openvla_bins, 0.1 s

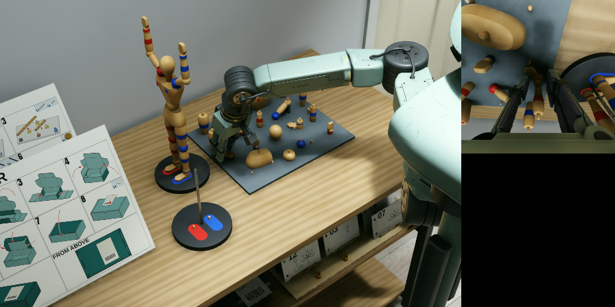R -17 -14 1554, -16 56 81, -77 45 -46, 33. Base. Camera 1058, -5 -75 -66

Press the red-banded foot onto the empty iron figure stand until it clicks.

128 128 128 128 128 128 70 128 128 128
